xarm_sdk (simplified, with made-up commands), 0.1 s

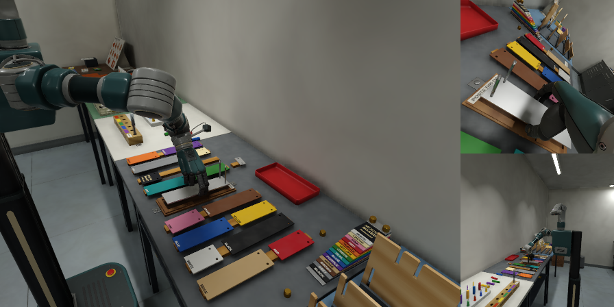R 449 -297 39, -1 -1 -100, -2 -100 1, 54, tips 15 12 124, 24 81 125, 6 81 125, -10 42 56, -22 42 51. Base. Camera 119 -1028 598, 47 75 -47, 85 -53 0
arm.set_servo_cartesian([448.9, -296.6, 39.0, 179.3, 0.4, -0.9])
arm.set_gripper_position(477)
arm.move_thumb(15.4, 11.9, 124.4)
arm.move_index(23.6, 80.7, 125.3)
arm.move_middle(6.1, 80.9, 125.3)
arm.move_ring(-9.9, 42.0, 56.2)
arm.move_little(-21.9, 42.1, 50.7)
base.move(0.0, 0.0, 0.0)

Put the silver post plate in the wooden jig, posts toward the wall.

arm.set_servo_cartesian([448.6, -298.2, 34.7, 179.1, 0.3, -0.9])
arm.set_gripper_position(345)
arm.move_thumb(16.1, 22.5, 123.5)
arm.move_index(23.7, 75.5, 125.4)
arm.move_middle(6.0, 75.5, 124.4)
arm.move_ring(-10.4, 41.5, 56.9)
arm.move_little(-21.5, 42.1, 50.6)
